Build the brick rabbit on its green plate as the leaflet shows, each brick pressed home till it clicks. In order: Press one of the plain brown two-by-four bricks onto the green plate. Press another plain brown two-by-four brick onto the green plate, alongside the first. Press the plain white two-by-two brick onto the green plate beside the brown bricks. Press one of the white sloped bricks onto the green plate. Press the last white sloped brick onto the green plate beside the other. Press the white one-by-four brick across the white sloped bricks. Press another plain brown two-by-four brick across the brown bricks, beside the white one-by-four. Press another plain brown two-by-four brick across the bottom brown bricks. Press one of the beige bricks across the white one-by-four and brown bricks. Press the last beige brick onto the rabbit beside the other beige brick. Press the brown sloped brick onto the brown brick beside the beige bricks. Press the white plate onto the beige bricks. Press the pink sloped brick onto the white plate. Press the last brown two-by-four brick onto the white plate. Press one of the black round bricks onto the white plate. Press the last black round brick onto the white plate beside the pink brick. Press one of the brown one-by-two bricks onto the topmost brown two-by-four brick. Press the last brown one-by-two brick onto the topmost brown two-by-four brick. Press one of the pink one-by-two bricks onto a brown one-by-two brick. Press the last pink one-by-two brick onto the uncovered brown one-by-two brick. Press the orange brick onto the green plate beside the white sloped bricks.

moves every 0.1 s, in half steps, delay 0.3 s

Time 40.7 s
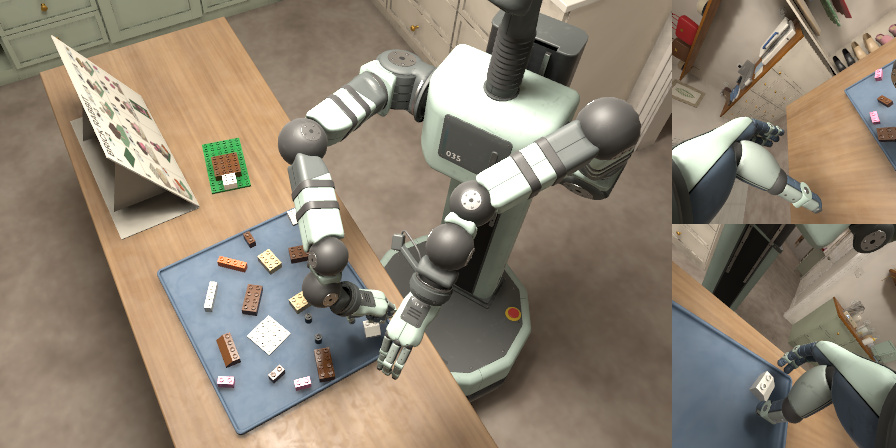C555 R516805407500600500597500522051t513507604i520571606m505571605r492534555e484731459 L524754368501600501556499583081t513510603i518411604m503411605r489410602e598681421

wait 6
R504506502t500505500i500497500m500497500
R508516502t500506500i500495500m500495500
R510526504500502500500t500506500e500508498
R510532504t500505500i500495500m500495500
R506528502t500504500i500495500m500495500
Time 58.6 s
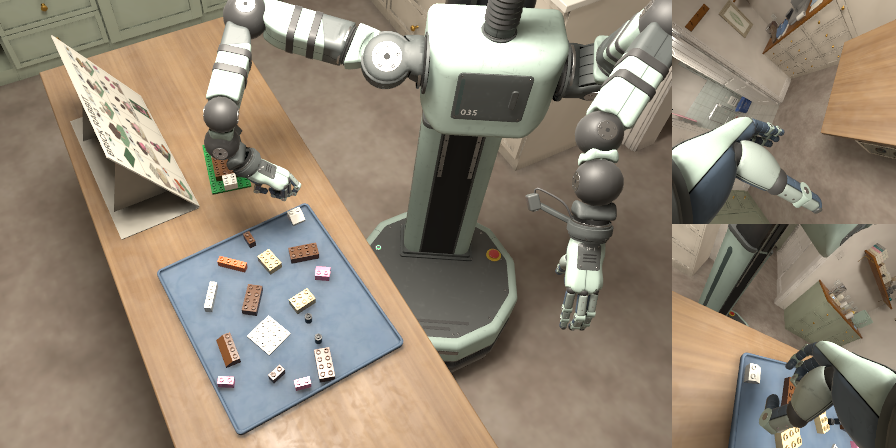C555 R467795476501600501600499490026t513513591i513566591m505537562r492534556e454716530 L590740383500600501508499600081t513510603i518411604m503411605r489410602e629668465

R510508504500482502500e510456454
R512508504500480500500e513456448
R516510504498474500500e523448424
R520514506498466500500e533444400
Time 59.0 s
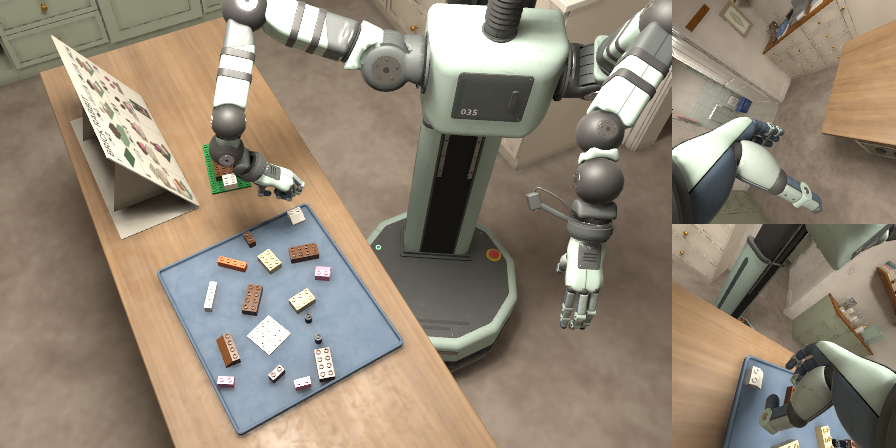C555 R469797476501600501600499503026t513513591i513566591m505537562r492534556e455705522 L590740383500600501508499600081t513510603i518411604m503411605r489410602e629668465

R522516506500462500500e541450384
R522522506500462500500e549468373
R522526506500462500500e559484367
R520528506498472500500e547502395
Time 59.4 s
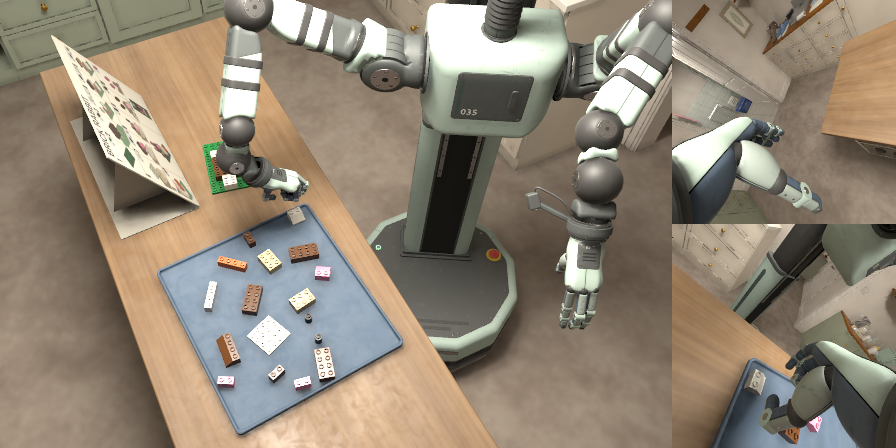C555 R471799477501600500598499522026t513513591i513566591m505537562r492534556e460694507 L590740383500600501508499600081t513510603i518411604m503411605r489410602e629668465

R514526504498486500500e521516440
R506518504 L502498504
R502508504
hold
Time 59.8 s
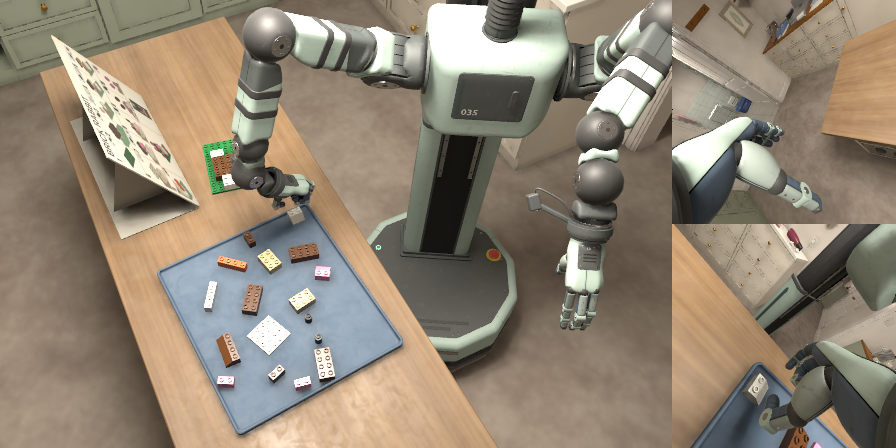C555 R475805478500600500589500546026t513513591i513566591m505537562r492534556e471690482 L590740382500600501508499600081t513510603i518411604m503411605r489410602e629668465

hold
hold
hold
hold
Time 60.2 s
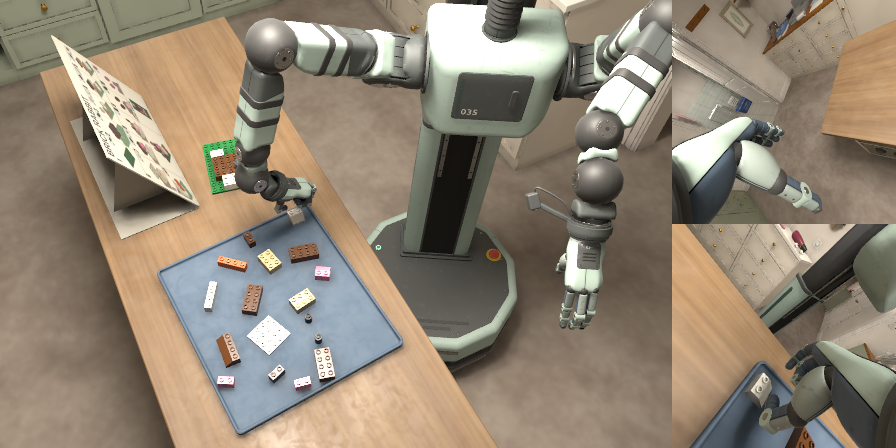C555 R476807478500600500588500547026t513513591i513566591m505537562r492534556e471692479 L590740383500600501508499600081t513510603i518411604m503411605r489410602e629668465

hold
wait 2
R502498502
hold
hold
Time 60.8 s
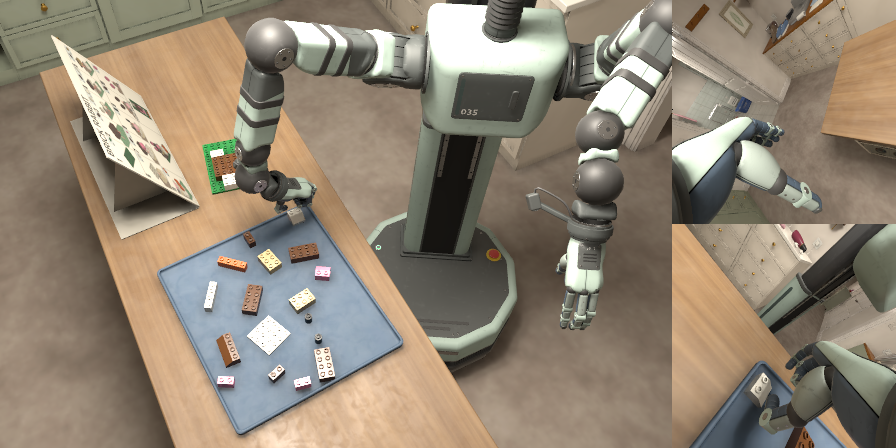C555 R476807478500600500588500547026t513513591i513566591m505537562r492534556e471692479 L590740383500600501508499600081t513510603i518411604m503411605r489410602e629668465

R500506502
R498516504
R496528506
R496534504500502500500e494534478
R498530504e500530474
R500520502e504522476
hold
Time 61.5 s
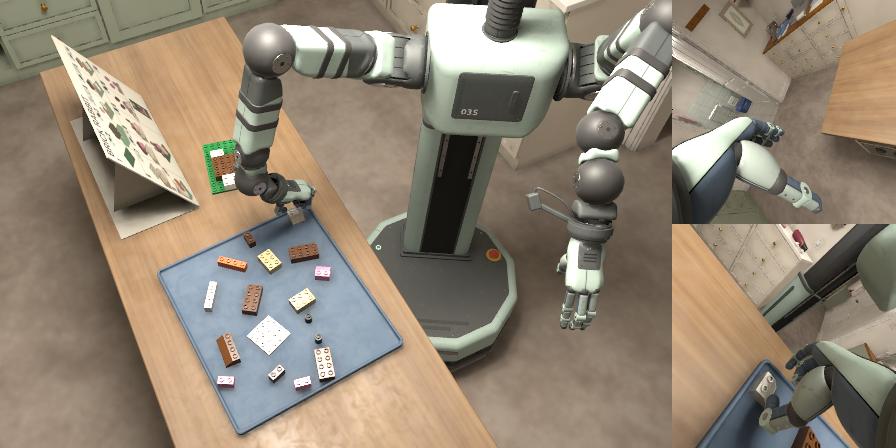C555 R475810478500600500588500547026t513513591i513566591m505537562r492534556e470695478 L590740383500600501508499600081t513510603i518411604m503411605r489410602e629668465

hold
R502498502
hold
Rt500502500i500498500
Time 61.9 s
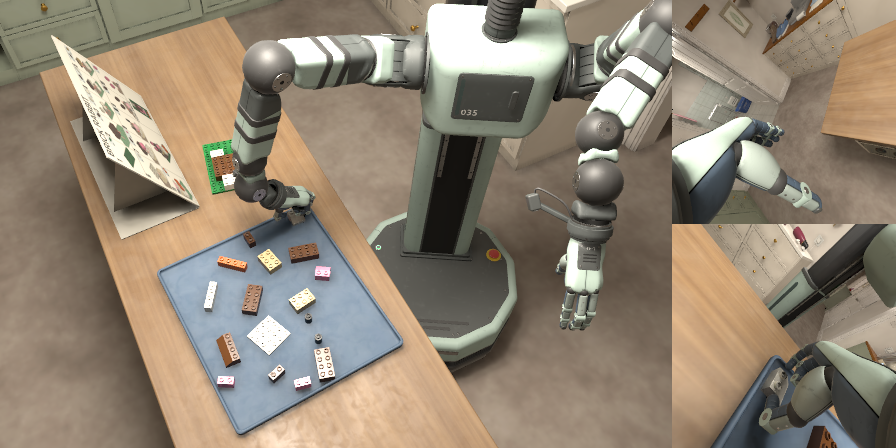C555 R475815479500600500589500546026t513513591i513566591m505537562r492534556e470699474 L590740383500600501508499600081t513510603i518411604m503411605r489410602e629668465

Rt501505500i501495500
hold
Ri501495500
Ri500495500
Ri500495500
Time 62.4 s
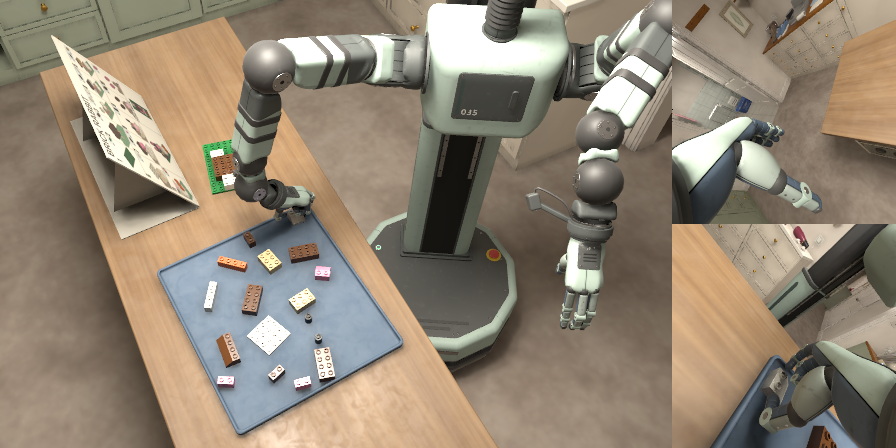C555 R475815479500600500589500546024t513514591i513565591m505537562r492534556e470699474 L590740383500600501508499600081t513510603i518411604m503411605r489410602e629668465

Rt500501500i500495500
Rt500503500i500495500
Rt500500499i500499500
Rt500503499i501497499m500500499r500500499
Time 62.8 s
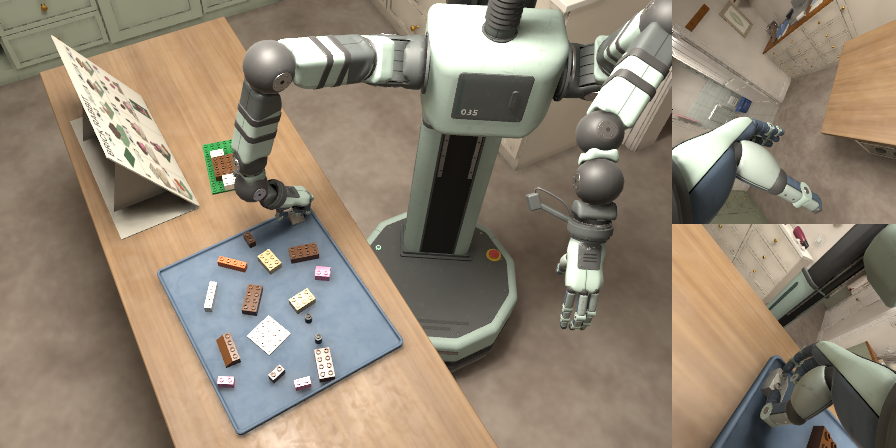C555 R475815479500600500589500546017t514518591i514558591m505537562r492534556e470699474 L590740383500600501508499600081t513510603i518411604m503411605r489410602e629668465

Rt500505498i501495497m500500497r500500497
Rt500507498i501493497
Rt500506498m500500497
Rm500500497r500500498
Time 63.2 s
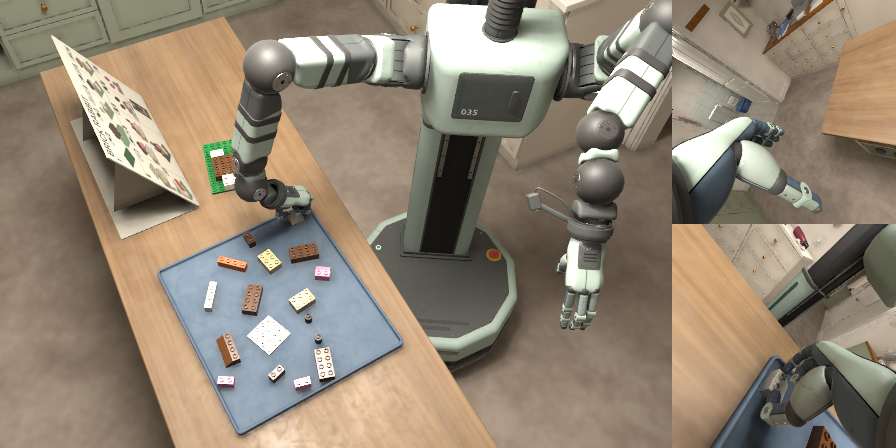C555 R475815479500600500589500546016t514518591i514557592m505537562r492534555e470699474 L590740383500600501508499600081t513510603i518411604m503411605r489410602e629668465

Rr500500498
Rm500500497r500500498
hold
R502498502m500500498r500500498
R502486502m500500498
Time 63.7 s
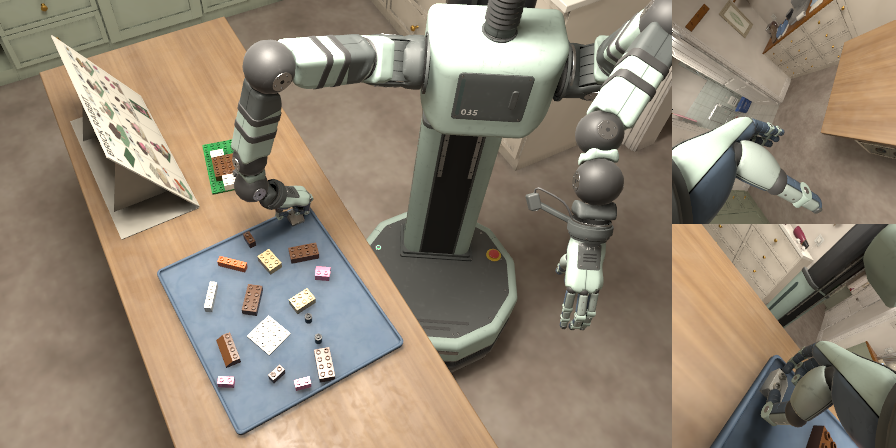C555 R475815479500600500589500546016t514518591i514558592m505537557r492534551e470699474 L590740383500600501508499600081t513510603i518411604m503411605r489410602e629668465

R500472504500504500500
R492464512500522500500m500500498r500501498
R484466522500540502500
R476474530500556502500
R474482536500566500500
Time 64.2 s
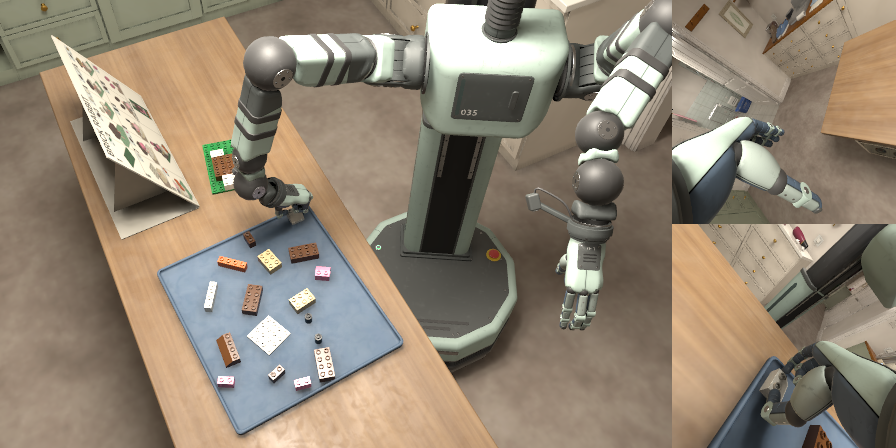C555 R475813479500600500589500545016t514519591i514558592m505537555r492534549e470697475 L590740383500600501508499600081t513510603i518411604m503411605r489410602e629668465

R474486536498570500500m500501499r500501499
R472488536498570500500
R472488536500570500500e487496578
R472490536500572502500e493498570
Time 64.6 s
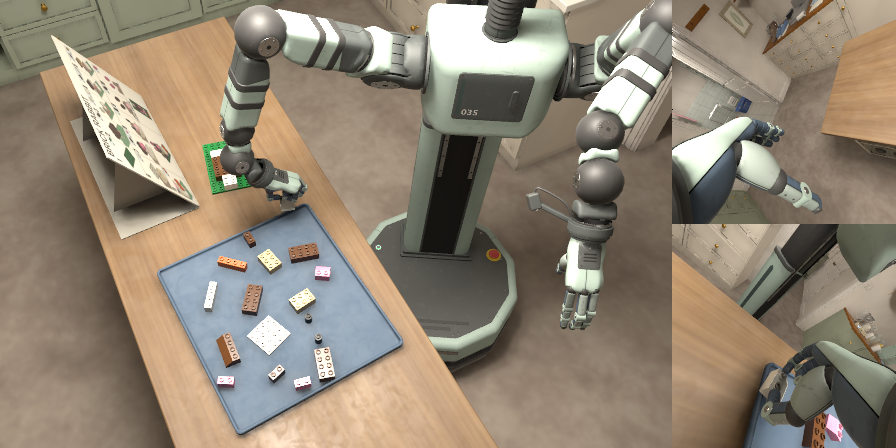C555 R470807484500600500599500510016t514519591i514558592m505537553r492535548e465692491 L590740383500600501508499600081t513510603i518411604m503411605r489410602e629668465

R472490538500572502500e499498568
R472492538498570500500e501500564
R470492540498570500500
R470492538500570502500
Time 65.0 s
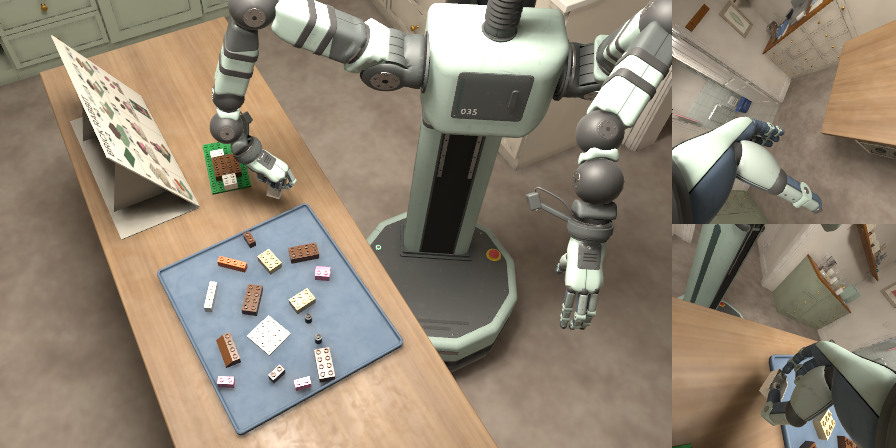C555 R464805491500600500592500460016t514519591i514558592m505538552r492536547e461691509 L590740383500600501508499600081t513510603i518411604m503411605r489410602e629668465

R472492538500570502500
R472492538500570500500
R472494538500570500500
R470494538500570502500e510498536
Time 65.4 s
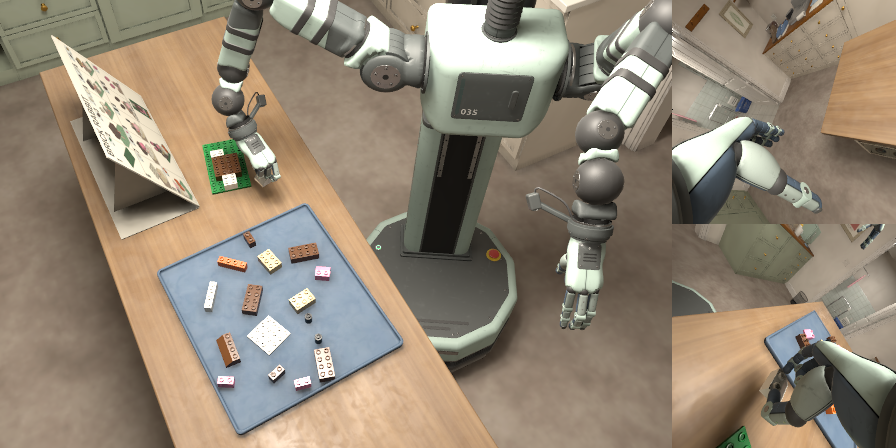C555 R457804499500600500560500420016t514519591i514558592m505538552r492536547e462691522 L590740383500600501508499600081t513510603i518411604m503411605r489410602e629668465

R472496538498570502500
R472496538498570500500
R472496538500570500500
R472496538500570502500
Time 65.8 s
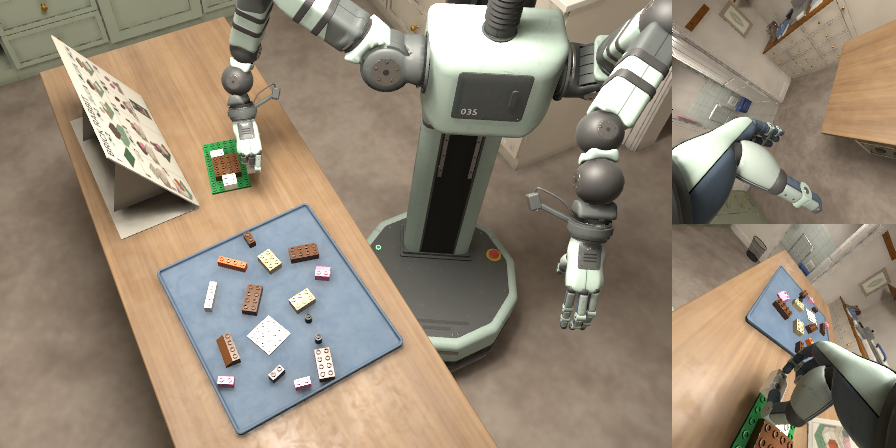C555 R451803506500600500514500401016t514519591i514558592m505538552r492536547e465690531 L590740383500600501508499600081t513510603i518411604m503411605r489410602e629668465

R472500538500570502500
R472502538500570500500
R472504536500570500500
R472506536500568502500
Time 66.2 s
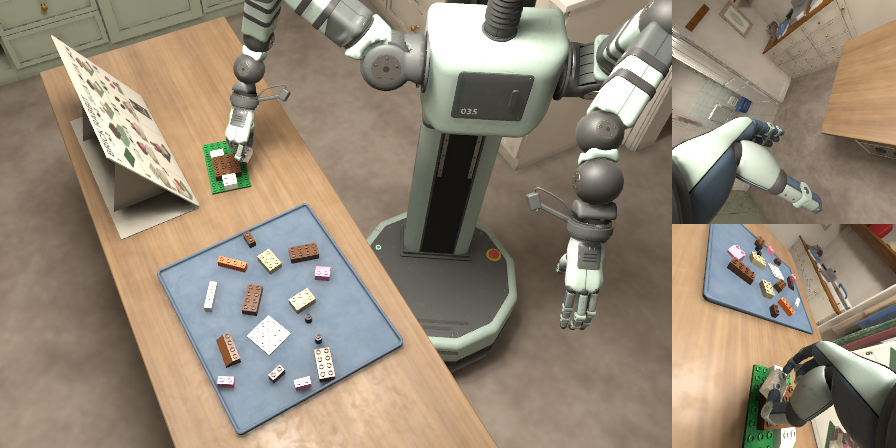C555 R445803514500600500464500407016t514519591i514558592m505538552r492536547e468689538 L590740383500600501508499600081t513510603i518411604m503411605r489410602e629668465

R474510534500566502500
R478514530500562500500e490508488
R484520522500552500500
R490524516500542502500
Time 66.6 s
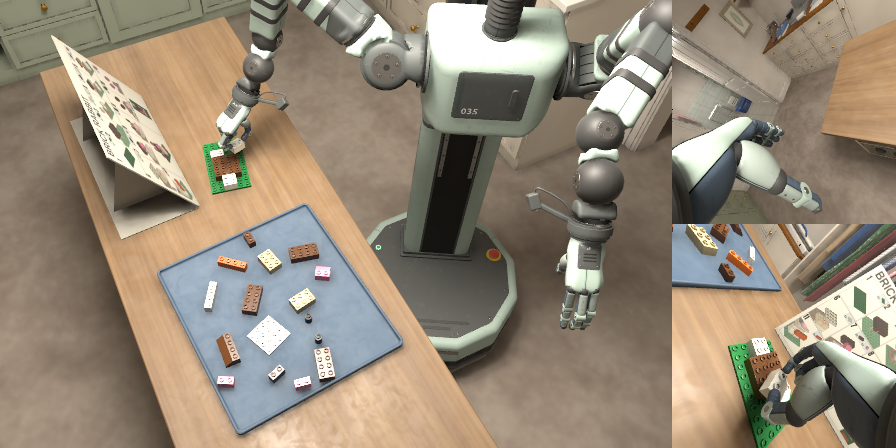C555 R438804521500600500423500436016t514519591i514558592m505538552r492536547e469689541 L590740383500600501508499600081t513510603i518411604m503411605r489410602e629668464

R494526510500526502500
R500524504500512500500
R502514502
hold
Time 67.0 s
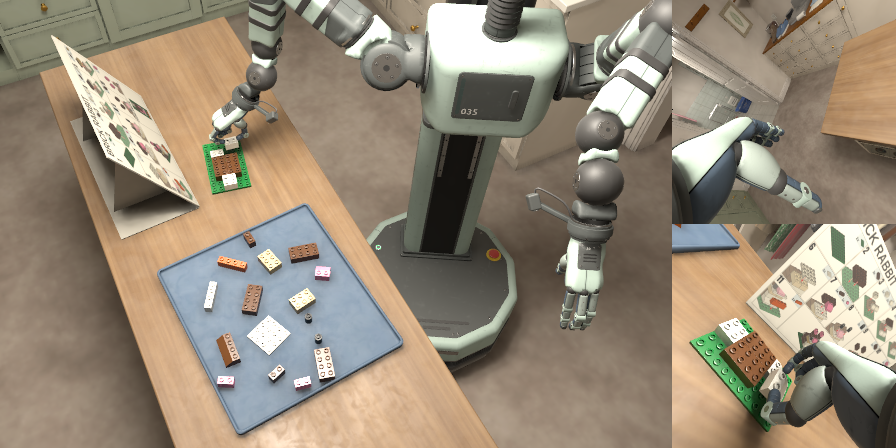C555 R434808526500600500405500470016t514519591i514558592m505538552r492536547e467692539 L590740383500600501508499600081t513510603i518411604m503411605r489410602e629668465

hold
hold
hold
hold
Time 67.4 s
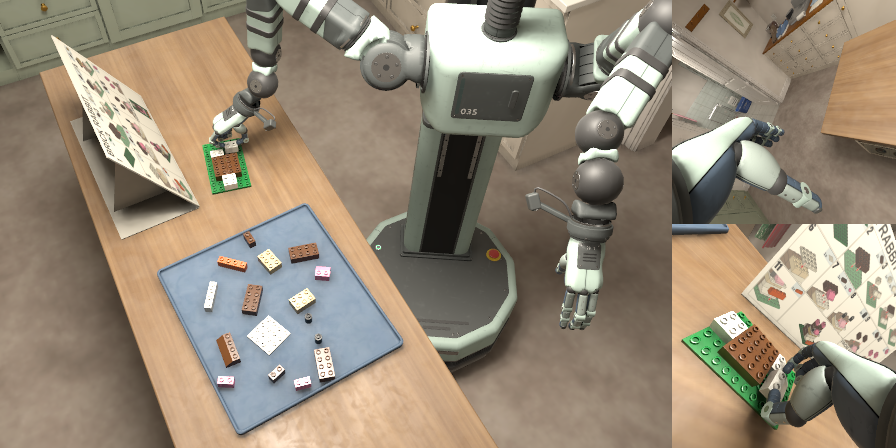C555 R434812526500600500403500475016t514519591i514558592m505538552r492536547e465695539 L590740383500600501508499600081t513510603i518411604m503411605r489410602e629668465

hold
R500500502498500500500
R498504500496498498500
R496508498496498496500
R496508496496498496500
R496508496
R498508498498498498500
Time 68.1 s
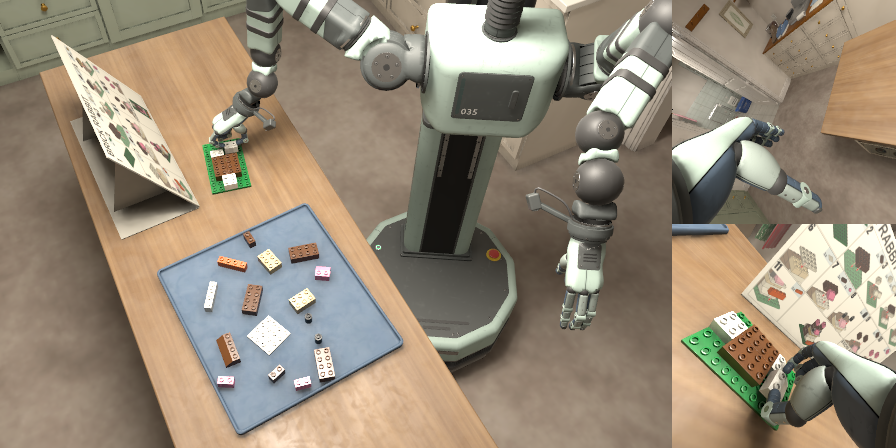C555 R434812526501600499403500475016t514519591i514558592m505538552r492536547e464695539 L590740383500600501508499600081t513510603i518411604m503411605r489410602e629668465

hold
R502500502
hold
hold
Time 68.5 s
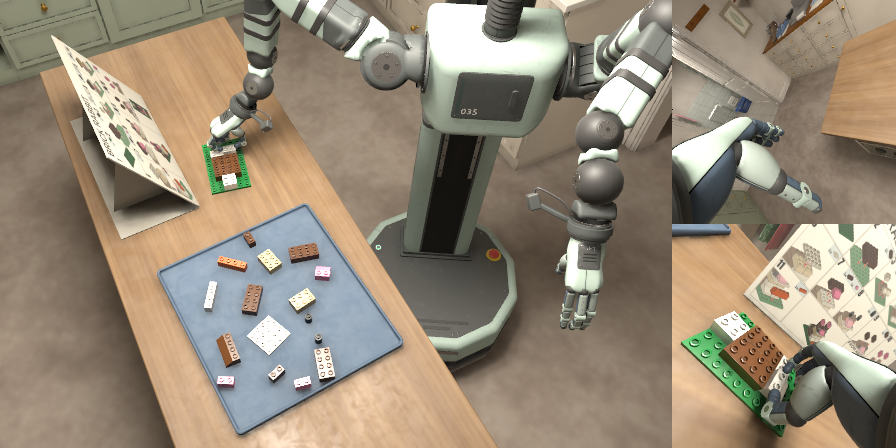C555 R433814525503600497404502474016t514519591i514558592m505538552r492536547e463697539 L590740383500600501508499600081t513510603i518411604m503411605r489410602e629668465

Rt499504498i501495498
Rt500501500i500498500
Rt500499500i500501500
hold
Rt500498500i500502500
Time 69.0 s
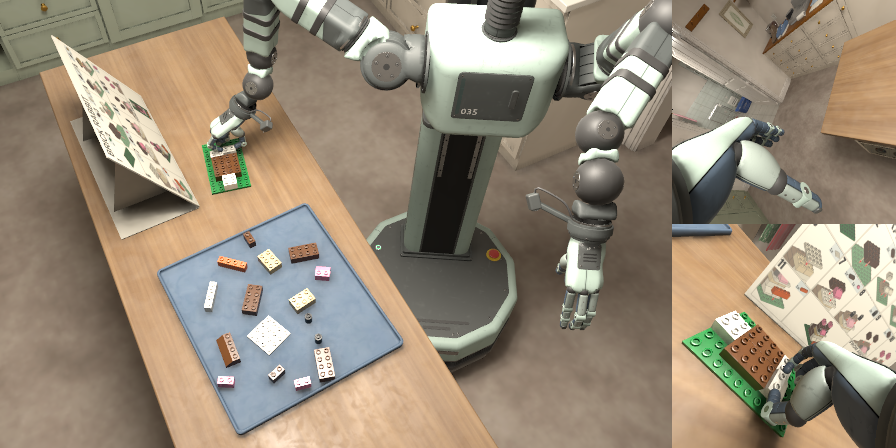C555 R433814525503600497404502473016t514519591i514558592m505538552r492536547e463697539 L590740383500600501508499600081t513510603i518411604m503411605r489410602e629668465

Rt499497500i499504500m500499503r500499503
Rt499494500i499507500m500500505r500498505
Rm500500506r500498506
Rt500497499i500504499m500500505r500499505
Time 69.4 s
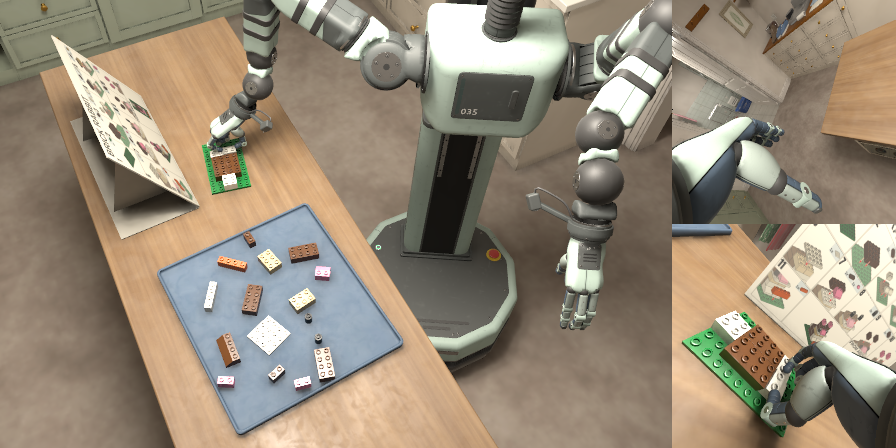C555 R433814525503600497404502473018t514518591i514559592m505538552r492536547e463697539 L590740383500600501508499600081t513510603i518411604m503411605r489410602e629668465

Rm500500504r500500504
Rm500499504
hold
hold
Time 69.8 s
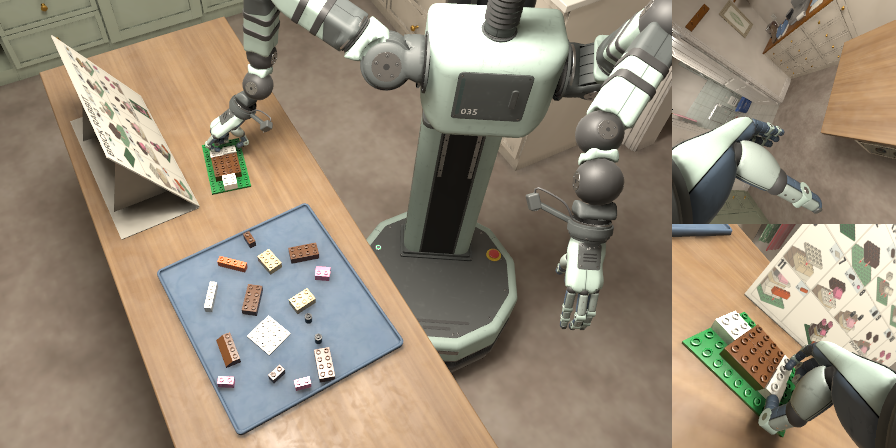C555 R433814525503600497404502473026t513512591i513565592m505537558r492534553e463697539 L590740383500600501508499600081t513510603i518411604m503411605r489410602e629668465

R502492502
R502484502
R502472502
R502468500
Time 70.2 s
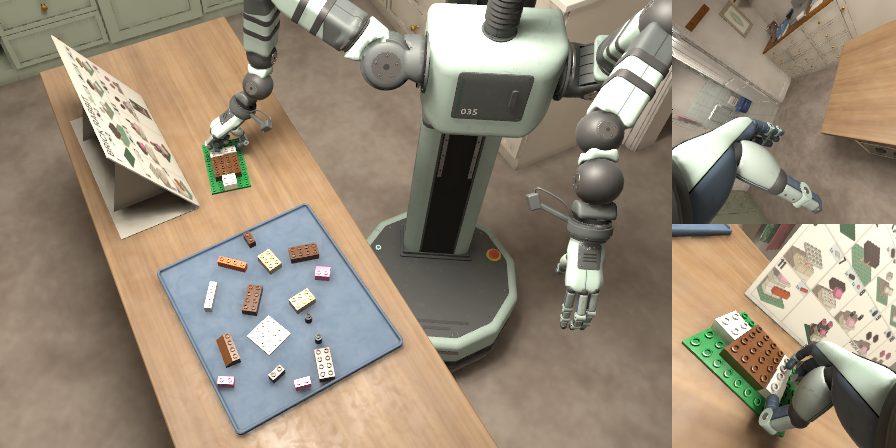C555 R433814525503600497404502473026t514512590i513566591m505536562r492534555e463697539 L590740383500600501508499600081t513510603i518411604m503411605r489410602e629668465

R502474502
R502482500
hold
hold
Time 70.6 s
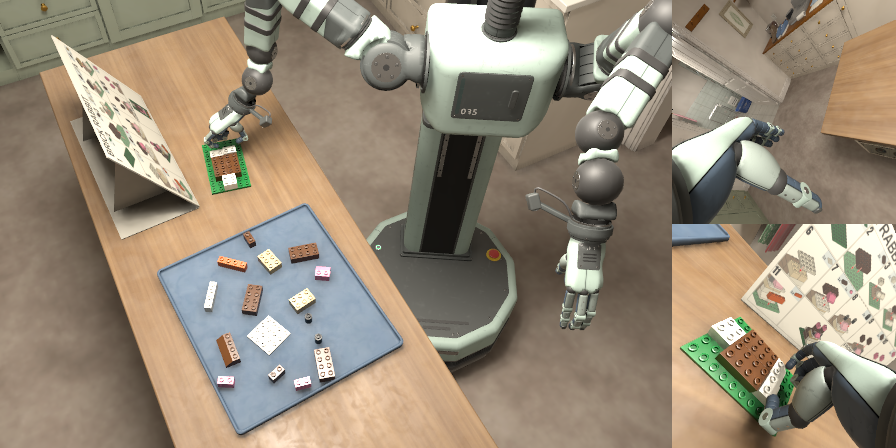C555 R433810525503600497404502473026t514512590i513566591m505536562r492534555e466693539 L590740383500600501508499600081t513510603i518411604m503411605r489410602e629668465

hold
hold
Ri500501501
Rt514508503i499509504m500500507r500500502
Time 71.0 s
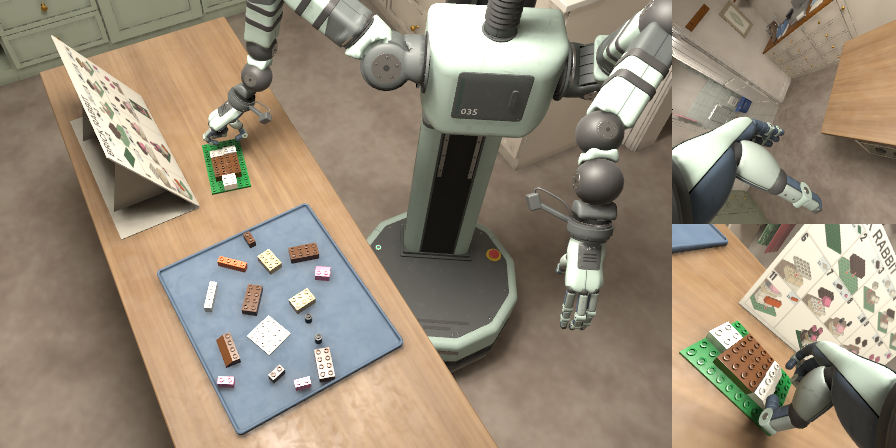C555 R433808525503600497404502473026t514512590i513566591m505536562r492534555e467691539 L590740383500600501508499600081t513510603i518411604m503411605r489410602e629668465

Rt534524501i501524506m499511529r500500516
Rt543542491i505543497m498549542r497524542
Rt532554477i508544488m499586521r494568538
Rt506555470m500579499r493585512
Rt491539477i505511492r497565490
Rt488521487i503503496
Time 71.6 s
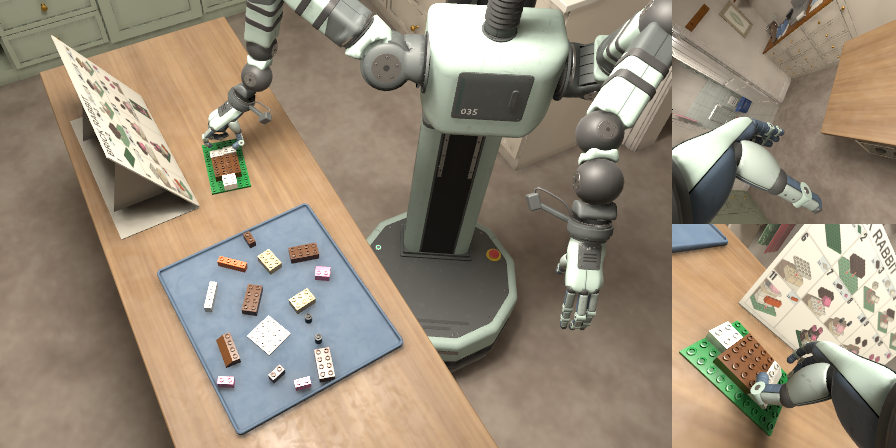C555 R433808525503600497404502473024t544530593i514589597m504546591r492534573e467691539 L590740383500600501508499600081t513510603i518411604m503411605r489410602e629668465

Rt492504499i498491508m500494504r501505496
Rt495488508i493467521m499461515r501478512
Rt489474512i493439523m500424499r503435507
Rt479464507i495436514m501424468r505422480
